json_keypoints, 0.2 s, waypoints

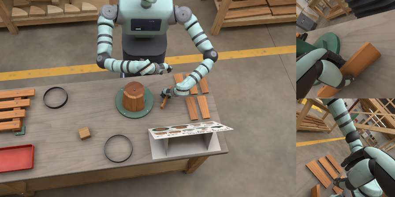R 434 105 1060, -11 22 -97, -33 91 25, 29, tips 13 18 105, 18 60 106, 4 60 105. L 494 139 852, 4 10 -99, 40 91 10, 12, tips 13 -29 103, 18 -53 105, 3 -55 105. Base. Camera 1271 -78 2381, -45 5 -89, 3 100 4
{"right": {"points": [447.7, 77.9, 1176.2, 442.2, 82.2, 1053.9, 425.9, 126.9, 1066.0], "thumb": [12.9, 18.4, 104.6], "index": [17.9, 60.5, 105.6], "middle": [3.9, 59.8, 105.0]}, "left": {"points": [489.2, 127.6, 971.1, 500.6, 153.5, 853.4, 488.0, 124.5, 850.1], "thumb": [12.9, -29.4, 103.3], "index": [17.7, -52.9, 104.9], "middle": [3.4, -54.6, 104.6]}, "base": [0.0, 0.0, 0.000]}

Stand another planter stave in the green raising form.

{"right": {"points": [447.8, 77.8, 1176.1, 442.2, 82.2, 1053.9, 426.0, 126.4, 1065.9], "thumb": [13.3, 18.6, 103.8], "index": [17.8, 60.6, 105.6], "middle": [3.9, 59.0, 105.0]}, "left": {"points": [489.3, 127.2, 971.3, 498.2, 147.7, 852.9, 490.2, 129.5, 850.9], "thumb": [14.0, -40.3, 99.8], "index": [17.2, -43.6, 101.9], "middle": [3.5, -51.2, 103.4]}, "base": [-0.1, 0.1, 0.000]}
